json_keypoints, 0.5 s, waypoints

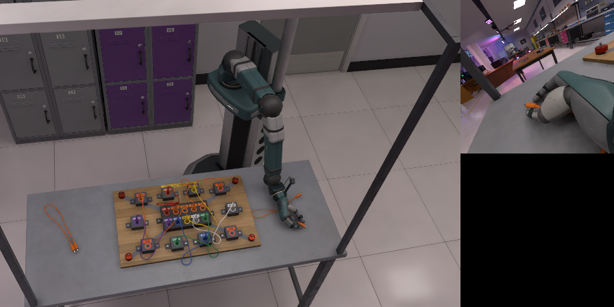R 207 682 10, -38 84 -39, 91 41 0, 8, tips 16 30 124, 16 63 125, 6 43 74. Base. Camera 1314 1243 1846, -46 -44 -77, -76 64 10
{"arm": {"points": [251.9, 581.2, 56.9, 194.1, 676.2, 9.9, 219.4, 687.6, 9.9], "thumb": [16.0, 30.3, 124.2], "index": [15.6, 62.9, 125.1], "middle": [6.1, 43.3, 74.0]}, "base": [0.0, 0.0, 0.000]}

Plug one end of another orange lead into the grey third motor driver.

{"arm": {"points": [252.0, 581.1, 52.9, 197.6, 677.5, 5.5, 215.9, 685.7, 5.5], "thumb": [16.6, 40.9, 120.9], "index": [17.1, 51.2, 122.4], "middle": [6.3, 43.4, 69.3]}}
